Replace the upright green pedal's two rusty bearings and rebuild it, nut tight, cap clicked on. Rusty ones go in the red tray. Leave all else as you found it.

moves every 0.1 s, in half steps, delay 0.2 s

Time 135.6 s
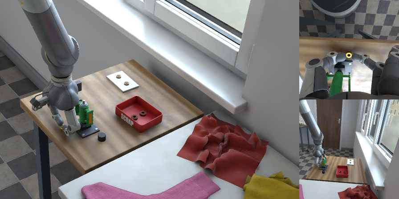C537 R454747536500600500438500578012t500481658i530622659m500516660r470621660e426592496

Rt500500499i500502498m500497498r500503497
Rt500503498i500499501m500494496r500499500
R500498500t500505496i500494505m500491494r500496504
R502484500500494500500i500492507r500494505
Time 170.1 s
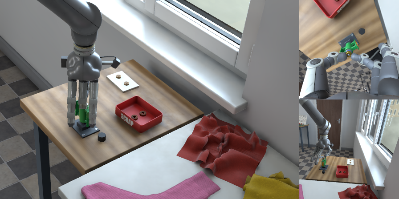C537 R470722539499600500485500401010t500482659i530594677m500515661r470596676e402591504

R498502500500574500500
R500502498498548500500
R500500500500498500500
hold
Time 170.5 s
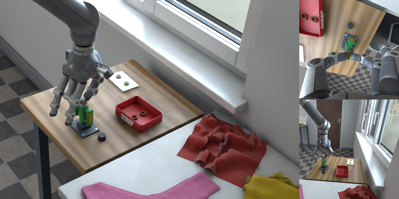C537 R470722539500600500435500424009t500482659i530594677m500515661r470596676e396595509

hold
hold
hold
R502500500500498500500t500523484m500466474r500499500
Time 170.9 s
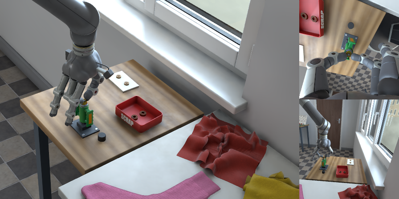C537 R470722539500600501440501420009t500482659i530594677m500515661r470596676e396594508

R502500500500496500500t500511494m500483490
Rt500499500m500499500r500501500
Rt500498500m500502500r500501500
Rt500497500m500503500
R502498500t500495500m500505500
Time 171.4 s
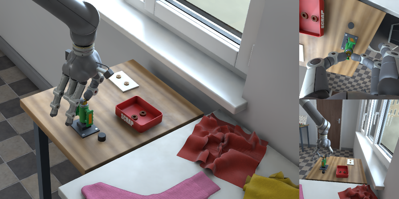C537 R470722539500600501441501419010t500482660i530594677m500515661r470596676e397594508

R502486496t500491499i500511494m500509499r500510494
R509478493t500490499i500517491m500510499r500516490
R525498482500496500500t500493499i500517490r500517490
R547526468498490500500i500516489r500516489
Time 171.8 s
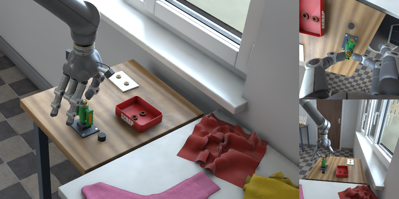C537 R471720539500600501442501419022t500476659i530599674m500521660r470600674e397593507

R559554460498486502500i500514489r500513491
R559568459500482502500i500511491r500510492
R547568466500484500500i500507494r500506495
R532556476502490498500i500504497r500502498
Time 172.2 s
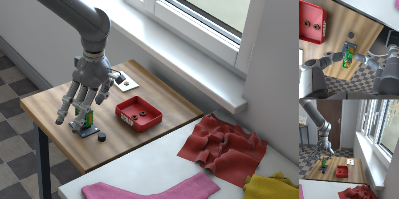C537 R481728532499600499449499414033t500471658i530619661m500527660r470621661e409598512

R517540487502494498500t500501500r500503497
R506524494
R502512498r500504496
hold
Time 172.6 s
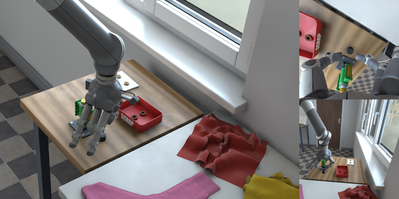C537 R487739527499600500455500410033t500471658i530625657m500527660r470622660e417602515

hold
Rr500503497
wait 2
R492508499
R486516499498500500500r500503497
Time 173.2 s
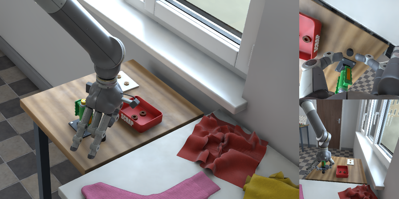C537 R487740527500600500455500411033t500471658i530625657m500527660r470621660e417603515

R488528501
R494536502
R498532498r500503497
R500520498
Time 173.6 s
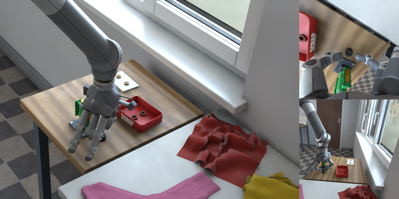C537 R485744527500600499455499411033t500471658i530625657m500527660r470620661e417605517

R500510500r500503497
Rr500503497
Rr500503497
Rr500507494
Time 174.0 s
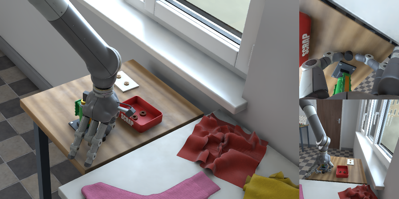C537 R485749527500600499455499411033t500471658i530625657m500527660r470618662e419607518

Rt500504500m500496500
Rt500505500m500495500
Rm500495500r500503497
Rt500504500m500495500
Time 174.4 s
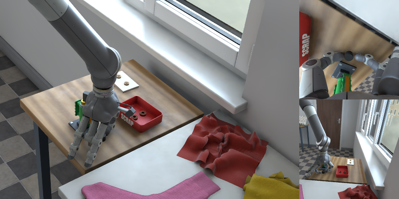C537 R485748527500600499455499411028t500473658i530625657m500524660r470624658e419607518

Rm500495500
Rt500498500m500499500
Rt500507495i500497502m500486492r500497503
Rt500516490i500494505m500473483r500493506
R500498500t500523485i500493506m500466475
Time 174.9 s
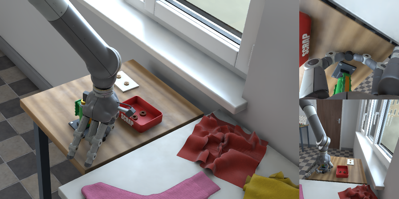C537 R485748527500600499455499411023t500475658i530625657m500521660r470624657e419607518

R500486500t500521487i500492506m500468477r500492506
R498470500t500523487i500492506m500466477r500492506
R492448505i500492506r500492506
R485428511i500492505r500492505
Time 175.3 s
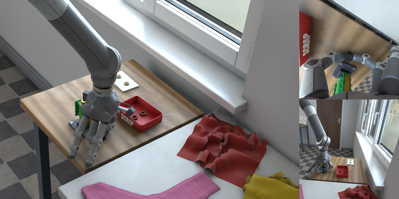C537 R485746527500600499455499410018t500477656i530616664m500519658r470616664e417605517

R479416518i500492505m500465476r500492505
R474412522i500492505r500492505
R468412528i500492505r500492505
R464418529i500492504r500493504
